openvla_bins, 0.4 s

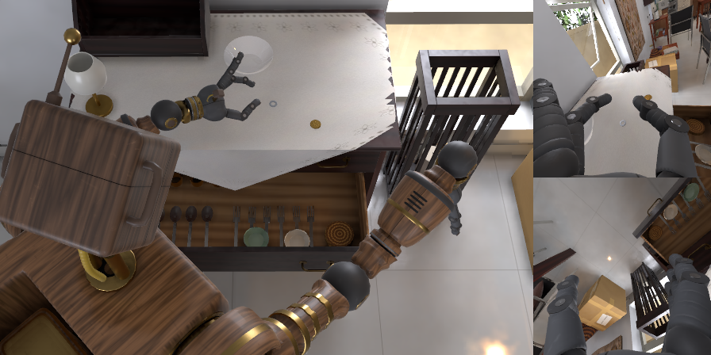R 388 76 1408, 1 48 88, -71 -62 34, 126, tips 0 -75 145, 23 74 147, 0 74 147, -23 74 147. L -39 -218 1543, 89 -28 36, 30 95 -1, 31, tips 0 25 145, 23 -99 133, 0 -23 147, -23 -99 133. Camera 1829, -1 -48 -88

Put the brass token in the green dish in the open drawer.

128 128 128 128 128 128 255 128 128 128 128 128 128 128 128 128 128 128 128 175 118 147 81 105 118 63 128 128 128 128 129 129 128 128 128 128 129 129
